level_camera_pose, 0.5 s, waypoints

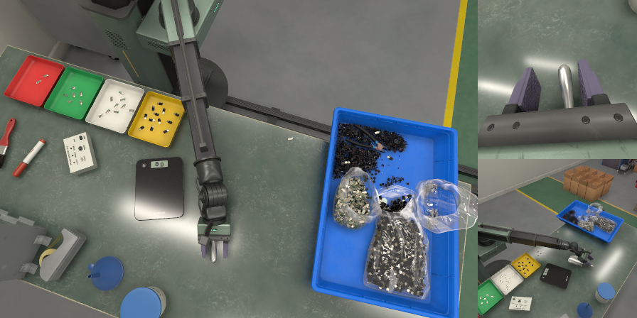R -78 923 -11, -1 53 -85, -100 0 1, 52. Base. Camera 992, -1 96 29, 100 1 0
R481731247499553415400500501052 B500500500

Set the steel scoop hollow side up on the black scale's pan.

R478739243500571429400501500044
